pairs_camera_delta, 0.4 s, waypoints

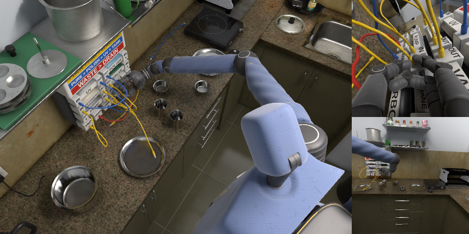R -328 -131 1661, -82 55 -12, -41 -73 -55, 0, tips 0 -7 170, 15 13 176, -15 -26 119. Base. Camera 1502, 0 -55 -83

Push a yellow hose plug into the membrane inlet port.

position x=-4 y=-3 z=+1 rotation rx=+0.2 ry=+0.0 rz=-0.3 thumb thumb_x=+0 thumb_y=-15 thumb_z=-1 index index_x=+0 index_y=+13 index_z=+0 middle middle_x=+0 middle_y=+0 middle_z=+0
